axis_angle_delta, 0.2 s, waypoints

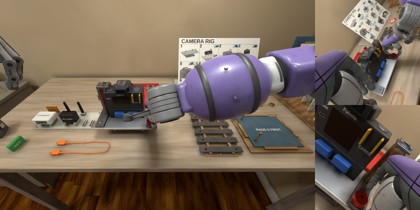R 524 16 85, 12 2 -99, 98 13 12, 27, tips 15 19 125, 15 79 126, 7 44 74, -10 40 66. L 388 276 319, 0 0 -100, -77 64 0, 14, tips 15 -32 124, 23 -61 126, 7 -62 125, -10 -40 66. Base. Head 0 40. Camera 189 0 439, 77 0 -64, 0 -100 0

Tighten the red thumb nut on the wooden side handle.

right position: 0.3 1.0 0.0; rotation: 0.29 -0.77 -0.57 0.3; gripper: 2.5; thumb: 0.0 0.0 0.0; index: 0.0 -0.4 0.0; middle: 0.0 0.0 0.0; ring: 0.0 0.0 0.0
left position: 0.0 0.0 0.0; thumb: 0.0 0.0 0.0; index: -0.1 0.0 0.0; ring: 0.0 0.0 0.0
base: 0.0 0.0 0.0
